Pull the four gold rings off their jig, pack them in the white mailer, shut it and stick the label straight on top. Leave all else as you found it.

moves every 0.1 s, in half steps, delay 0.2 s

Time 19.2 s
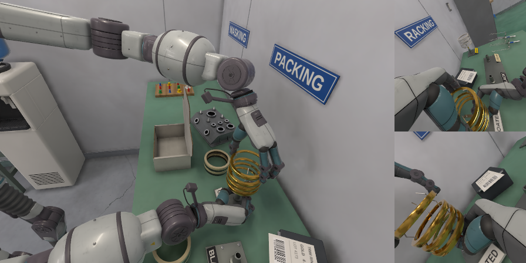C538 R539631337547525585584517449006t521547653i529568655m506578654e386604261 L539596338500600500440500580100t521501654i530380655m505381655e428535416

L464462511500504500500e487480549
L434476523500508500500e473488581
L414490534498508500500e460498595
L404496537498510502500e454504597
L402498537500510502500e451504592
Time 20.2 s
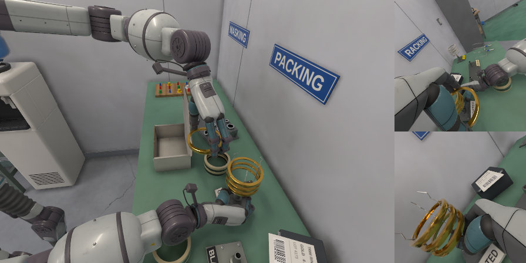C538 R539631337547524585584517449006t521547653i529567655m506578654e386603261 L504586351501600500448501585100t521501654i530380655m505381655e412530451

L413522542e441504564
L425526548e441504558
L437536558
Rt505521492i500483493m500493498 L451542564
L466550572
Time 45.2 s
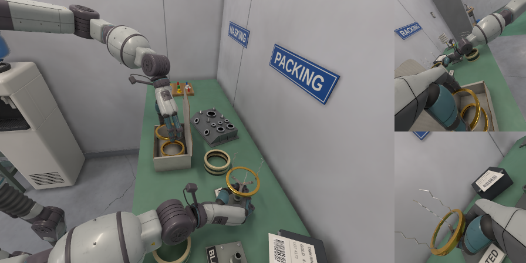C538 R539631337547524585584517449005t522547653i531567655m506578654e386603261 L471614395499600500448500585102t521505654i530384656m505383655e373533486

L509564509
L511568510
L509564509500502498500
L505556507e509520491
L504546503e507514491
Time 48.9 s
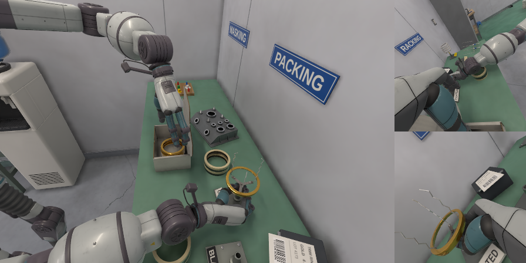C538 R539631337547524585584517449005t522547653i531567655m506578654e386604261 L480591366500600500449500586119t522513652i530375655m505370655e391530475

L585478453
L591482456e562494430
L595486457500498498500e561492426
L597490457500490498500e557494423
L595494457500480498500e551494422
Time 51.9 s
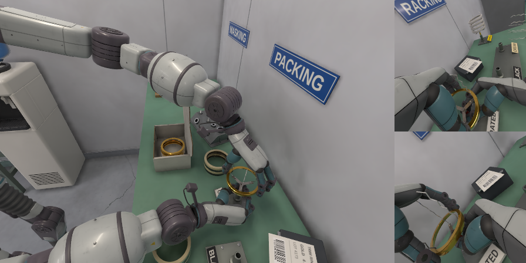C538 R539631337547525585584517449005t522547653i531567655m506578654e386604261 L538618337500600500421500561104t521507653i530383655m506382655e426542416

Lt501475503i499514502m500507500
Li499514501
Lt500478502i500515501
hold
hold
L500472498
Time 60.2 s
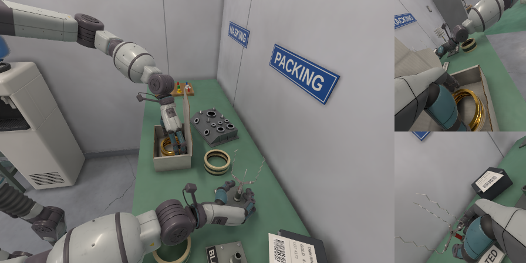C538 R538631336547524585584517449036t522530653i530586655m506586655e385604259 L474632397499600500449499586119t521513652i530371654m506371655e376541482

R450478438500498498500t500499500i500499500m500499500 L476404499495466495500t500491501i500509500m500510500e457452534
R438466451498494498500t500505499i500495499m500498499 L476402499495460495500t500489500i500504498m500511500e455452532
R424464479499488496500t500500501i500499500m500499500 L476404499495458495500t500489500m500511500
R413466504499482492500t500500501i500499500 L478406497495458495500t500490500i500503499m500511500
R404476523499478492500t500507499i500495499m500497500e463486420 L482412498495456493500t500490500i500507500m500511500
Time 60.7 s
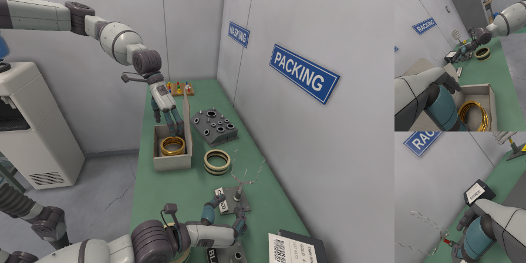C538 R526627321546525585585516450033t522530653i530584655m506585654e374607242 L469607397503600498430504571098t522502654i529384656m506382655e366530490

R403474527499478492500t500502500i499500500m500499500 L490412497495456491500t500490500i500510500m500511500
R403472527497478492500i500501500 L496416499495456491500t500490500i500511500m500511500
R401474527497476492500 L500422500495456491500t500491500i501510500m500511500
R403474529499476492500 L508428501497454490500t500491500i501510500m500511500
R405476531499476490500 L518436501497456490500t500492500i500511500m500511500e526494489
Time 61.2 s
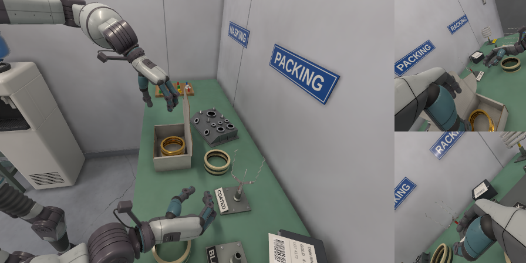C538 R501619325533524591593509464028t522534653i530582654m506583654e362605224 L466583396511599496408512538069t522486654i529395655m506400655e359524495

R412482540499478492500 L532450502499462490500t500491500i500511500m500511500e539496483
R421486547499480492500 L546462504501468492500t500491500i500511500m500505500
R431494557499486496500 L564480507501474494500t500495500i500503500m500501500
R443496563 L576492509501478496500t500495499i500504499m500504499
R452504572e475542547 L581498511501478496500t500499500i500502500m500502500
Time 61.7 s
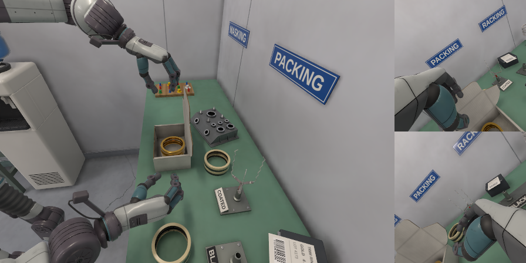C538 R476613335518524595598501482029t521533653i530583654m506583654e355601212 L472567397521598499402521502039t522473654i530411655m506416655e365523492

R457508575 L577500511501480494500t500497500i500505500
R461508579 L550500507503488496500t500499500i500499500
R462510582 L518502502502496498500t500490498i500505499m500503499
R462510584 L500500500t500499500i500501500m500500499
R463510578 Lt500496499i500503499m500501499
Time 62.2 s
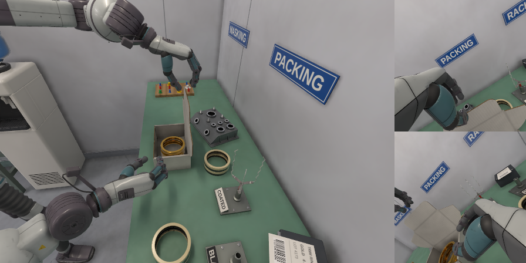C538 R463614354515525596599500484029t521533653i530583654m506583654e348612225 L491566399524597503404525485031t522468653i530416654m506418655e378527484

R477506547 Lt500503501i500500501m500498501
R494502515 Lm500499501
hold
hold
hold
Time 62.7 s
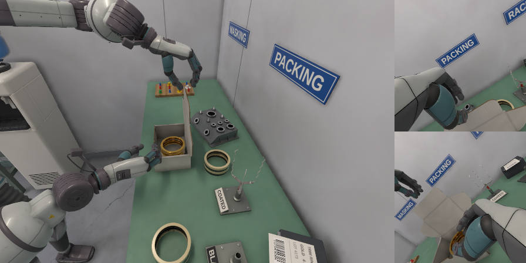C538 R456616369515525596599500484029t521533653i530583654m506583654e343620240 L491566400525597504404525485027t522465653i530418655m506418655e378527484

hold
R498500502 L499500504
L499502504
hold
L500500500
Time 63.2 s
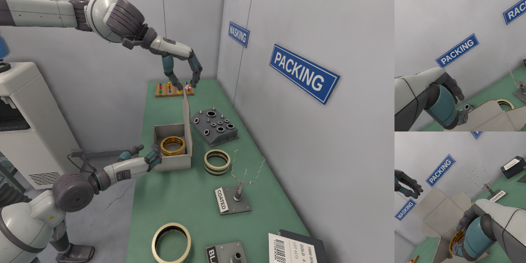C538 R456616369515525596599500485029t521533653i530583654m506583654e343620240 L491566400525597504404525485028t522466653i530418655m506418655e378527484

hold
hold
hold
Le498520498
Le499538494
Le499546492
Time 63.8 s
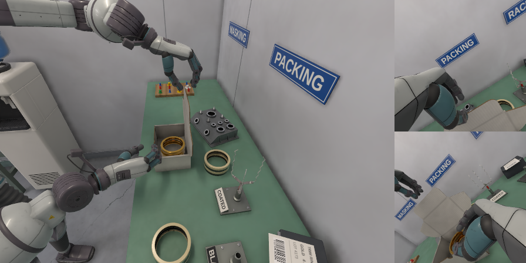C538 R456616369515525596599500485029t521533653i530583654m506583654e342620240 L491566400525597504404525485028t522466653i530418655m506418655e378527484

Le499546490
Le498548488
Le498548486
Le500548486
Le500550484
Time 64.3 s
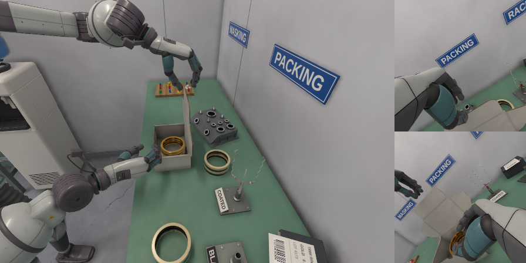C538 R456616369515525596599500485029t521533653i530583654m506583654e343620240 L491566400525597503404525485028t522466653i530418655m506418655e377539482

Le501552480
L500498498e499552478
Le499556476
Le500558472
Le500558470
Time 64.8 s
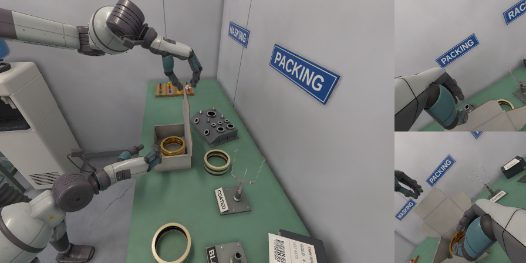C538 R456616369515525596599500485029t521533653i530583654m506583654e343620240 L491566400525597503404525485028t522466653i530418655m506418655e377552478

Le502546474
hold
L500500500
hold
hold
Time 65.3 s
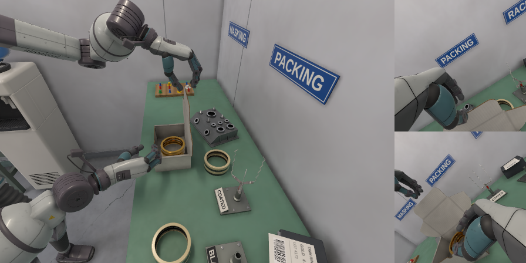C538 R456616369515525596599500485029t521533653i530583654m506583654e342620240 L491566400525597503404525485028t522466653i530418655m506418655e377564471

R500504502 L500504500
R502514502 L500520500
R502526502 L500536500
R502526500 L500542500
R502518500e503498496 L500536500
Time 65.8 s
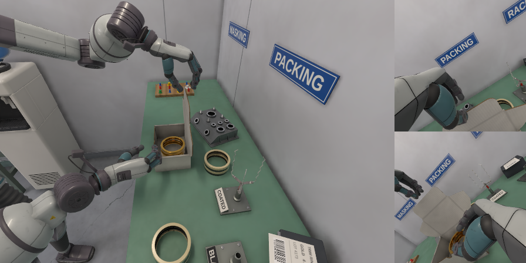C538 R456618369515525596599500485029t521533653i530583654m506583654e342620240 L491569400525597504404525485028t522466653i530418655m506418655e377564471

R500512500e503496496 L500536500
R500512498e498498498 L500536500
R500508500 L500524500
hold
hold
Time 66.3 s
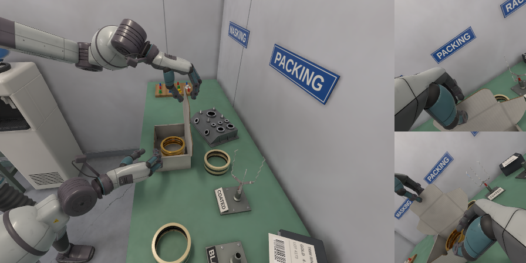C538 R457622369515524596599500485029t521533653i530583654m506583654e342620240 L491578400525597504404525485028t522466653i530418655m506418655e373568471

Lt500498500i500503500m500502500
Rm499501500 Lt500495500i500506500m500505500
Lt500495500i500507500m500505500
Lt500495500i500507500m500505500
Rm500501501 Lt500495500i500507500m500505500
Lt500496500i500507500m500505500
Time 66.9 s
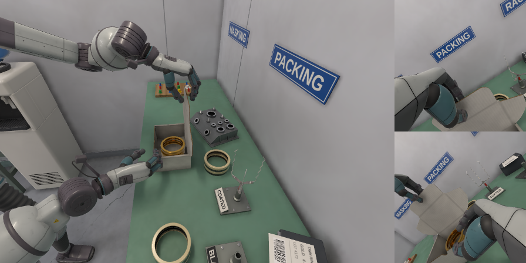C538 R456622369515524596599500485029t521533653i530583654m506583654e342620240 L491579400525597504404525485019t522462653i530423655m506422655e373568471

Lt499495500i500507500m500506500
R500502500 Lt499495500i500506499m500506500
Lt500495500m500506500
Lt500499500m500506500
Rm499501500 Lt501494498i500506498m500501499
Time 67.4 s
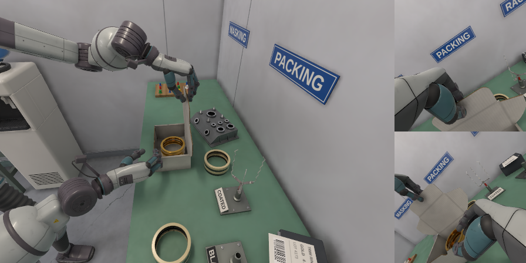C538 R456622369515524596599500484029t521533653i530583654m506583655e342620240 L491579400525597504404525485003t521455654i530433655m506430655e373568471

Lt501487495i499510496m500502497
Lt502482493i499513495m500503497
hold
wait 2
Rm500502501
L502498498
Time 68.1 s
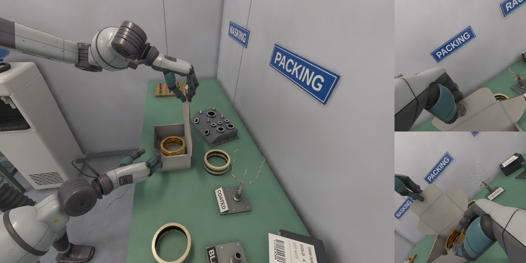C538 R456622369515524596599500485029t521533653i530583654m506583654e342620240 L491579400525597503404525485000t521453653i530435655m505433654e373568471

hold
hold
hold
R500504500 L490504499502500484500
L480508497504500470500
L472510496507500465500
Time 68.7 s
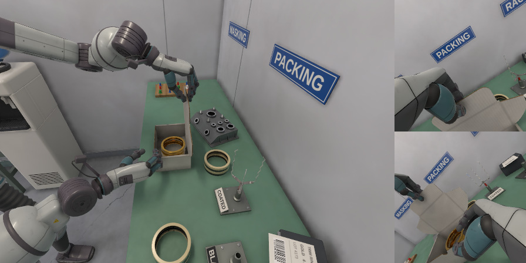C538 R456622369515524596599500485030t521533653i530583654m506584655e342620240 L491579400525597503404525485000t521453653i530435655m505433654e373568471

Rm499500500 L472510496507500465500
L474514496507500465500
L476516497505500464500
L478518497505500464500
Rm500499499 L478520497507500465500e446534498
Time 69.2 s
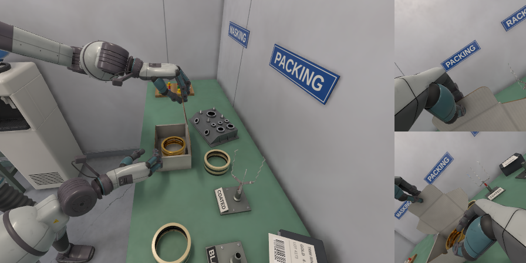C538 R456622369515524596599500485030t521533653i530583654m506585655e342620240 L486579399552585508416553486000t521453652i530435655m505433654e359574475

Rm500498499 L480524497507500465500e446536494
L484526498507500465500t501485495i499515494m501505498e445540486
R502504500 L486530498507500465500e446546480
Rm499497499 L488532498507500465500e449548475
L488536498507500465500e454550471
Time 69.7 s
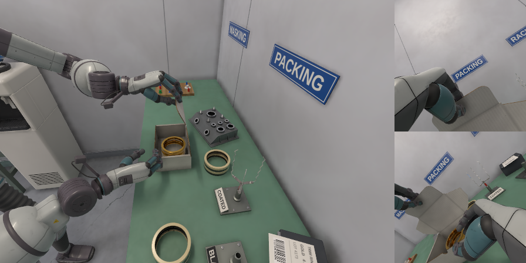C538 R456622369515524596599500485030t521533653i530583654m506585655e342620240 L481581398576564512437577489000t521452652i530434655m506432654e345583474

L490532499507500465500e458546468
L492536499507500465500e466542467
L494532499507500465500e476536468
L494536499507500465500e486532470
Rm500497500 L496534499507500465500
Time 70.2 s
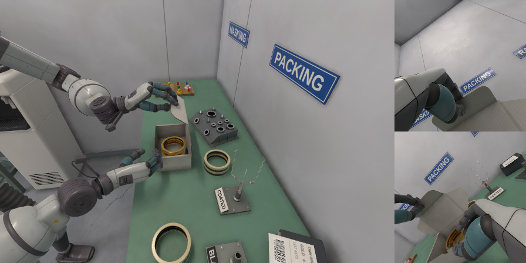C538 R456622369515524596599499485030t521533653i530583654m506584654e342620240 L478586398592535515465594493000t521451652i529434655m506432654e334594468

L498540500505500466500
L498542500504500468500
L498546500505500477500
Rm499498499 L500542500504500486500t501489497i500511496m500503499
L502516500499500504500t500496499i500504499m500501500
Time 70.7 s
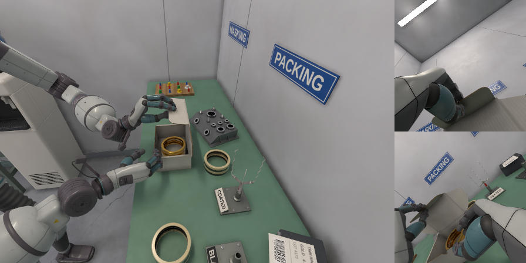C538 R456622369515524596599500485030t521533653i530583654m506583655e342620240 L476592398599504516496600498000t521452652i529434655m506433654e333601460

L504488501497500520500t500499500i500499500m500499500
L504472501496500528500t500499499
L504470501494500529500t500500499i500499500m500498500
L506468503494500531500i500499500
Rm500499499 L508468501496500532500t500503500i500498500m500497500
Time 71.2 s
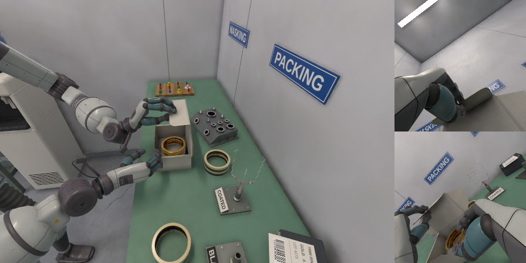C538 R457622369515524596599500485029t521533653i530583654m506583654e342620240 L476594398598509516491600498001t521454653i529432655m506432654e332601461

L510468501495500534500t500507500i500489500m500492500e509478521
Rm500499500 L510470501494500531500t500511501i500486499m500489500e519474525
L506480501495500520500t500512500i500485498m500488500e514482516
L500496500499500508500t500509500i500492499
Li501497500
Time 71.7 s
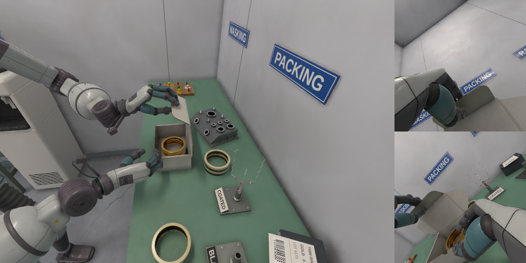C538 R457622369515524596599500485030t521533653i530583654m506583654e342620240 L478586398591538514463593493016t521460653i529423655m506424654e332596466

Lt501501501
Rm499499500 L502500500
Li500501500
hold
L502502500
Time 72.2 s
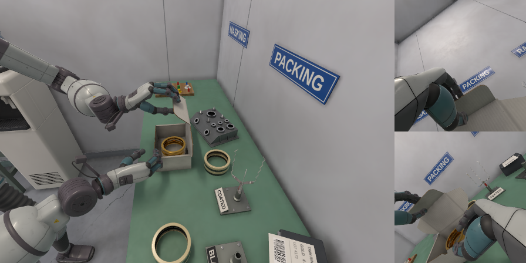C538 R457622369515524596599500485030t521533653i530583654m506583654e342620240 L478586398590541514460591493032t521468653i530415654m506416654e333595467

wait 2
L500502500
hold
Rm500500499 L492488499499500504500
L480464497498502514500
L471452502493502519500
Rm499500500 L470458512489504521500
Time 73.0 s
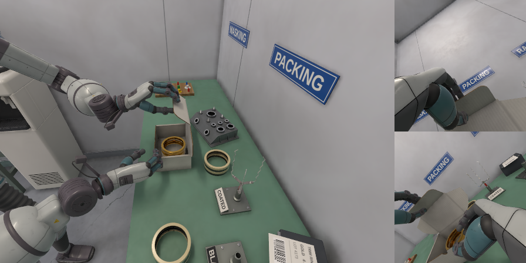C538 R457622369515524596599500485030t521533653i530583654m506583654e342620240 L477584398589543514458590492032t522468654i530416654m506416654e333595467

Rm499500501 L477480537477504519500e484440554
L485500567461506517500e461430563
R500496500 L488516587449506515500e441424562
R502478500 L489520595446508513500e433420559
R509462491500502502500t500499500i500501500m500501500 L492522598446506513500e434420553
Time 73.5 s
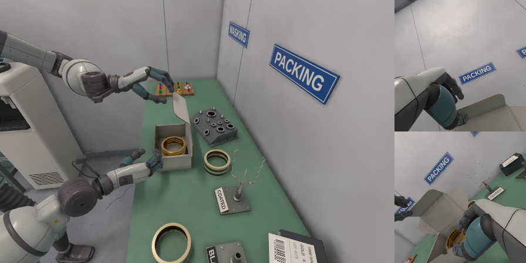C538 R456622369515524596599500485030t521533653i530583654m506583655e342620240 L471579407580559498442578476032t522468654i530416654m506416654e330581480

R522460473498506502500 L493528596445506515500
R539460451494512501500 L493524594447506515500
R550470432492518503500 L495530592447506515500
R557472425492520503500 L502532585448506513500e464468513
R563474428492520503500 L511536578448506513500
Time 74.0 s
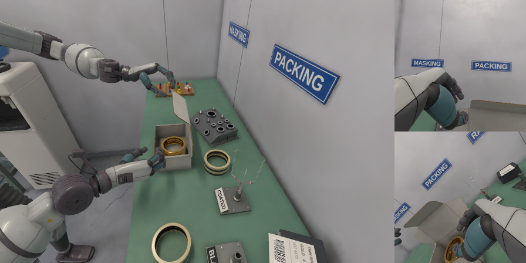C538 R463613361520528594598501479032t521532653i530584654m505584655e344619238 L468586431571559462431550448032t522468654i530416654m506416654e313561492

R567474441492518501500 L527542566452506513500
R570478461494514501500e538490505 L543550554456504512500
R571482484496508501500 L555552542462504511500
R566486501 L558552530466504509500
R563488511 L555546522471502508500
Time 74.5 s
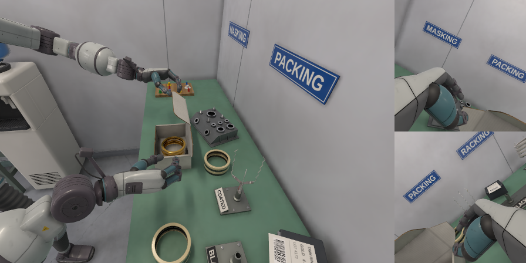C538 R480607346534534588593500464032t521532653i530584654m505584655e349617237 L475596447562543434423514437032t522468654i530416654m506416654e312556495

R568488518 L533530513481500505500
R572484522 L512510504
R548488517e543484522
R517496506e517494508
Re500500502
